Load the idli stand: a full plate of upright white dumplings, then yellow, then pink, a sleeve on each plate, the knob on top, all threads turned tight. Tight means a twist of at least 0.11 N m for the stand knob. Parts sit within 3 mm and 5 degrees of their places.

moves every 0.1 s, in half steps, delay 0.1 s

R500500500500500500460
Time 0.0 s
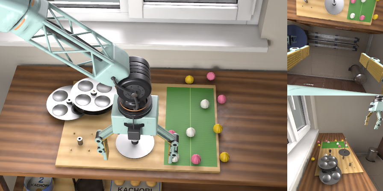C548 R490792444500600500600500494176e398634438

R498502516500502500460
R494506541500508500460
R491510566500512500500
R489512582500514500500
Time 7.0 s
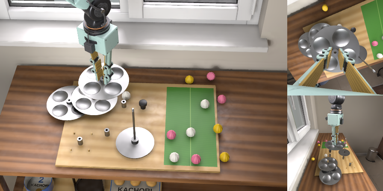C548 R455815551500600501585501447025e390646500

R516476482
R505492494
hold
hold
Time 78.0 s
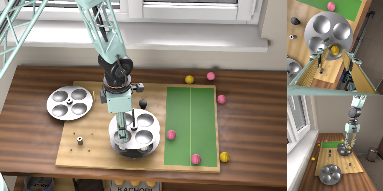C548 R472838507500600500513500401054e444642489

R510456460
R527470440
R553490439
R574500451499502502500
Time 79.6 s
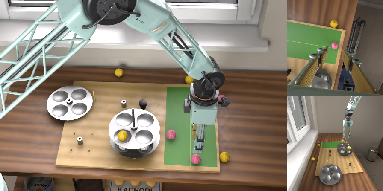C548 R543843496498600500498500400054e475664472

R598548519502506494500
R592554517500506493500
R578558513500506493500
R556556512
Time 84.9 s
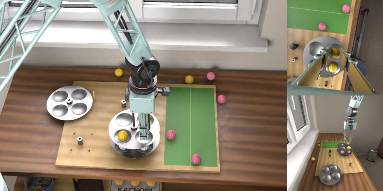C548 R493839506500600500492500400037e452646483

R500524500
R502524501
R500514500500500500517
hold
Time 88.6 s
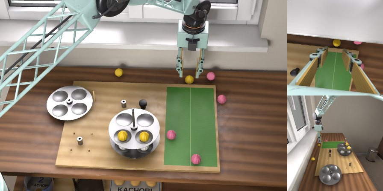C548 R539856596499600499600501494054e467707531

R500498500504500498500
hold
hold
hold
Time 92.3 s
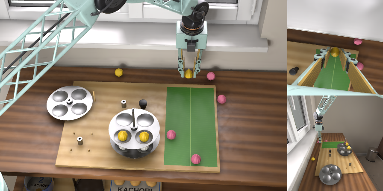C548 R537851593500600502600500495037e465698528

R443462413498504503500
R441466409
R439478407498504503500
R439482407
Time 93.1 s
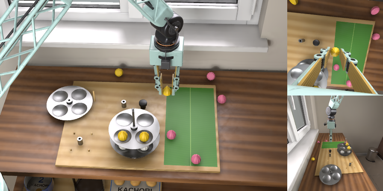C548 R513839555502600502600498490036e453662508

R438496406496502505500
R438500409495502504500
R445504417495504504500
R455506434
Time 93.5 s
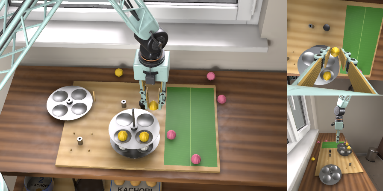C548 R499838535502600502599499488036e450652498

R473508462
hold
hold
hold
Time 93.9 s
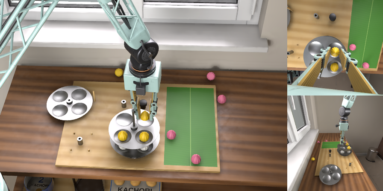C548 R493839526501600501599499487036e449649495

hold
R500510503
R499520504
R499520504
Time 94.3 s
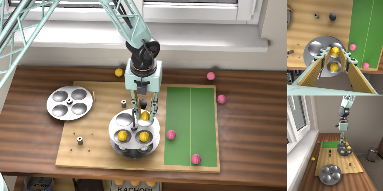C548 R493840526500600500599500487036e449650496

R500514500
R501508498
R501504498
R500502497
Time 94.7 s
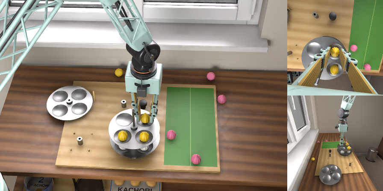C548 R493844526500600500599500487036e451653497

R500502497500500500518
hold
hold
hold
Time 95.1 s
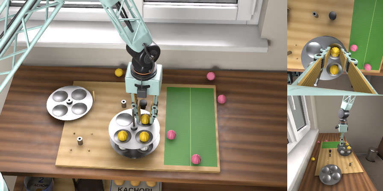C548 R493844526500600500599500487042e452653497

hold
hold
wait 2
R500482500
R500462503
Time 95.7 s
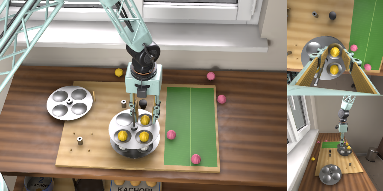C548 R493844526500600500599500487055e451653497

R503456522500502500500
R503466547500506500500
R491480568500508500500
R473490580500508500500
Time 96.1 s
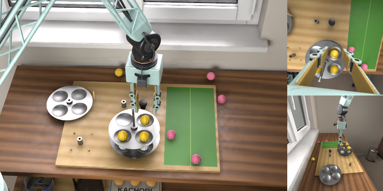C548 R493835533500600500599500484055e447648497

R463504590500508500500
R455512594500508500500
R451518596503510500500
R448524593503510500500
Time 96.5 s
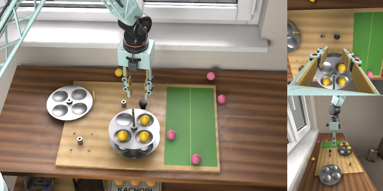C548 R485836552500600499598499478055e440651508

R448530593502510501500
R447532591503510502500
R450536590504510501500
R451538589504510501500
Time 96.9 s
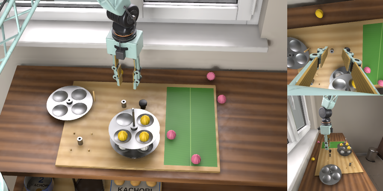C548 R474843572500600498595499470055e434658523

R455544584504510501500
R461546576504508501500
R467548560504508501500
R472546547504506501500
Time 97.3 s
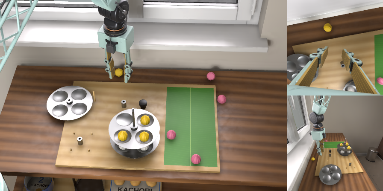C548 R465852589500600498593499464055e429667536

R485528526504504501500
R497510508
hold
hold
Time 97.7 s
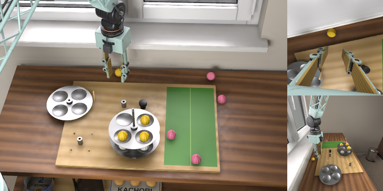C548 R462857594500600499592500461055e427673542

R498504516516500499500
R499504532527500500500
R503504530527500500500
R503504522521500498500
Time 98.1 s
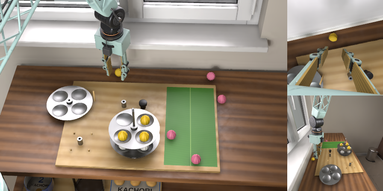C548 R462857598500599511592504461055e428671540

R500504520518500499500
R501502518517500500500
R504502515514500501500
R503502512513500500500
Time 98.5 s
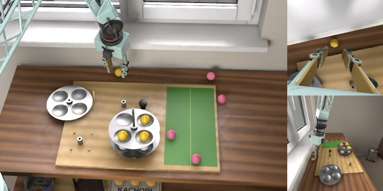C548 R462858602501597524592508462055e430671539

R502502514513500500500
R502502514512500501500
R500502513510500500500
R500502513510500500500
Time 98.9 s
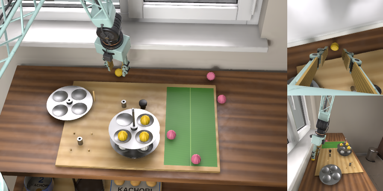C548 R462859605501595531592511463055e432671538

R502512514510500500500
R504530518
R503542520
R501540518
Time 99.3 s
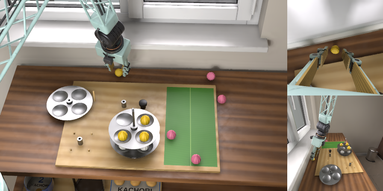C548 R462864608501593536592513463055e434675539

R502526511
R501510506
hold
hold
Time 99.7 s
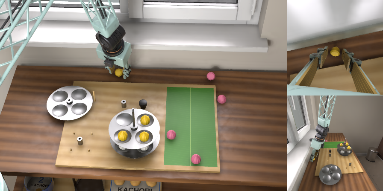C548 R462868610501593536592513463055e435681543

R502500501500500500485
hold
hold
hold
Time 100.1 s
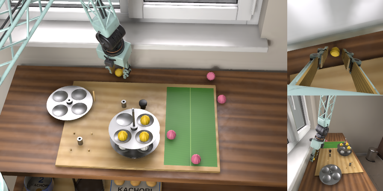C548 R463868610501593536592513463048e435680543

hold
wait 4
R500500500500500500497
hold
hold
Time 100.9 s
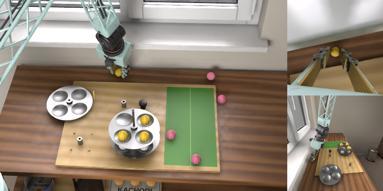C548 R463868610501593536592513463039e435680543

hold
hold
R499494494497502500500
R498488489493502500500
R498484489492502501500
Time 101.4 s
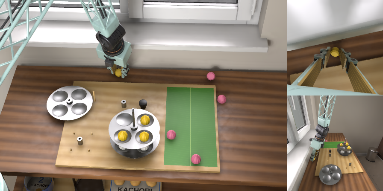C548 R463868610501594535592513463037e435680543

R498488489492502501500
R500488487492500501500
R498486486492500501500
R498486486490502500500
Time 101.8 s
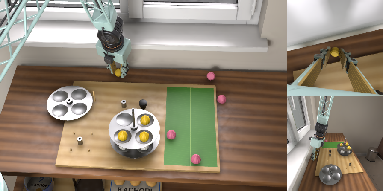C548 R462865607501595530592511461037e433677541

R498488486490502500500
R496488485489500502500
R498488479486500502500
R498488479484500501500
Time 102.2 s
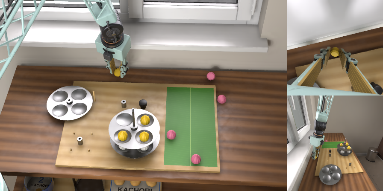C548 R462862604501597523591509460037e431674541

R501486476483500500500
R500484467477500500500
R500478457470500500500
R511466451476496499500
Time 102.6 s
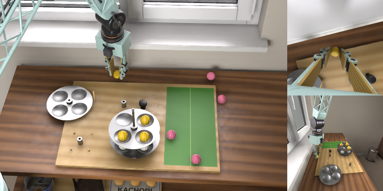C548 R462859599500599511591505459037e429672541

R527454448488488499500
R543450445497482500500
R556456445497476500500
R569466441497472500500
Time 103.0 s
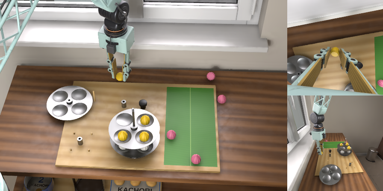C548 R467850588500600501594500466037e430666535

R577472440497470500500
R584478438498468499500
R588486439498466499500
R591490435498464499500
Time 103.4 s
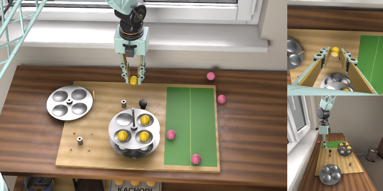C548 R483843575500600501599500488037e438662524

R592496437498462499500
R591500438498464499500
R591502438498464499500
R593506439500464497500
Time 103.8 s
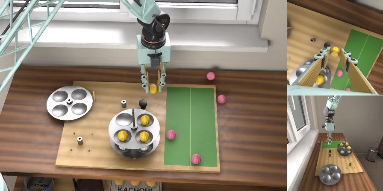C548 R503842561499600501599501516037e450663513

R591508441500464497500
R577508450502470497500
R559510461506478499500
R547510467509482502500
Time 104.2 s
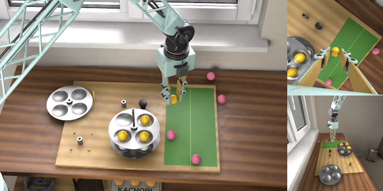C548 R522843549498600502591501541037e462668504

R546512469510484503500
R559520461514478505500
R570530453516472509500
R577542450519472512500
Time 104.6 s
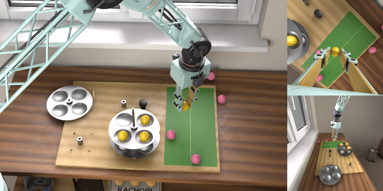C548 R533846541494599508584501554037e471673496

R569550454518474513500
R556552465518478513500
R543552472518482513500
R525534484512490507500
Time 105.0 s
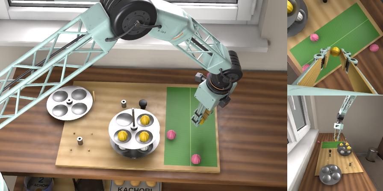C548 R548856532480596518571502570037e488690485

R509514494506496502500
hold
hold
hold
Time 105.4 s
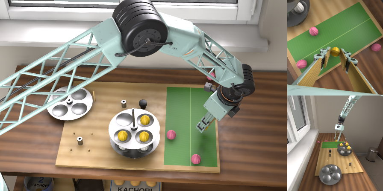C548 R551860529475594522567500574037e493698481

hold
hold
R500514500
R500528500
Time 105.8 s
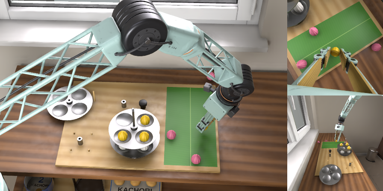C548 R551860529476594522567500574037e493697481

R500528500
R500514500501502498517
R500504500
R500502500500500500500
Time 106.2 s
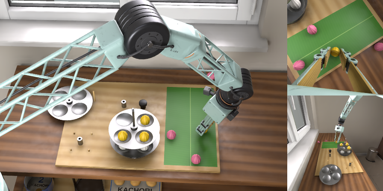C548 R551865529476594522568500574037e494701482

hold
R500496500498500499500
R497488500492504491500
R496476502483508482500
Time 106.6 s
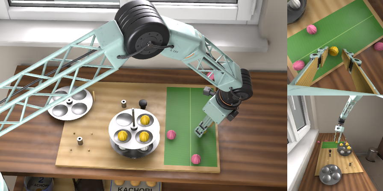C548 R551865529476595522568500574054e494700482

R495468506478510479500
R496470505477508478500
R496472505476508479500
R496472505477508480500
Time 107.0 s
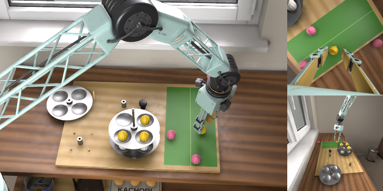C548 R550860530490599511572500569054e486689488

R498482503484506485500
R499492502492502494500
R500500500
hold
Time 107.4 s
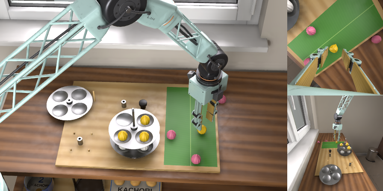C548 R549856530500600501575499566054e479683494

hold
hold
hold
hold
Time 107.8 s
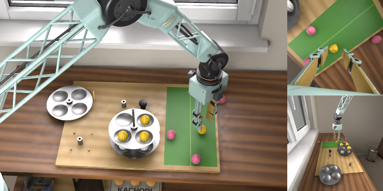C548 R550856530500600500575500566054e479683494

hold
hold
hold
hold
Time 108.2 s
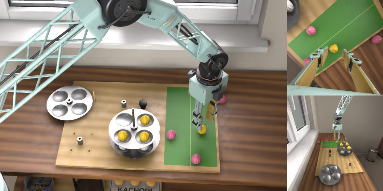C548 R550856530500600500575500566054e479683494

hold
hold
R497504500489504492500
R495510504479508484500
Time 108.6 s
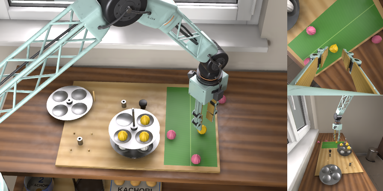C548 R550856530501600499575500566054e479683494

R492512507474508478500
R495512504472508477500
R494512505471508478500
R494514508471508478500
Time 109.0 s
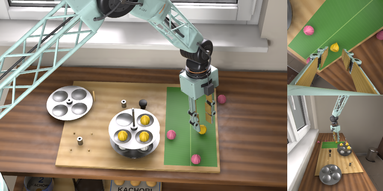C548 R548859531514597482579500561054e474684504

R497514508471508478500
R496512505471508478500
R496514505470508480500
R496514505470508480500
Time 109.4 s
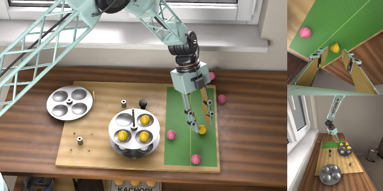C548 R547862532525589463583500556054e470691517

R498514506470508480500
R498516506470508480500
R496516505470508480500
R496516505470508483500
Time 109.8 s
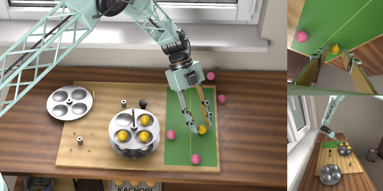C548 R547865533532576444586500550054e467704530

R498508503480504487500
hold
hold
R500500500498500499486
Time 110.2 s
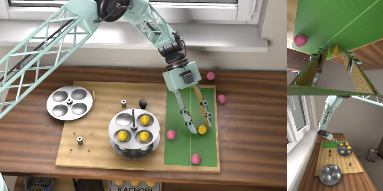C548 R546866533535567435588500548054e465716538

R500502500
R500500500500500500500
hold
hold
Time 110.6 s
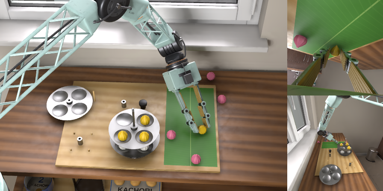C548 R546866533535567435588500548040e465716538

hold
hold
hold
R500500500500500500497
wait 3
